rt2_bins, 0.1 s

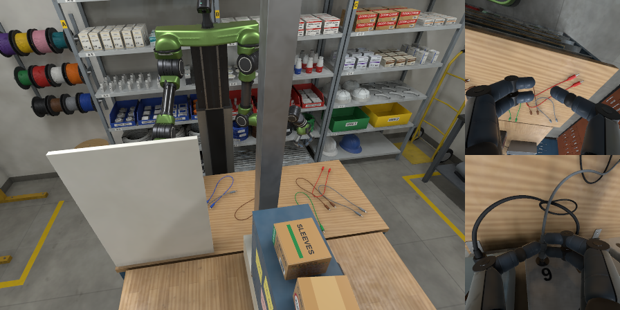R 733 -363 112, 9 25 -96, -15 96 24, 4, tips 0 -11 127, 12 10 130, -12 11 131. L 303 520 152, 23 4 -97, -17 99 0, 21, tips 0 20 129, 12 -19 131, -12 -19 131. Base. Camera 1505 -44 1113, -78 8 -63, 13 99 -3

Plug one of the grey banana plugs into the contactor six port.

0 131 128 129 128 128 128 255 128 129 127 128 127 127 128 127 127 128 128 128 128 128 128 212 128 128 128 128 128 128 128 128 128 128 128 128
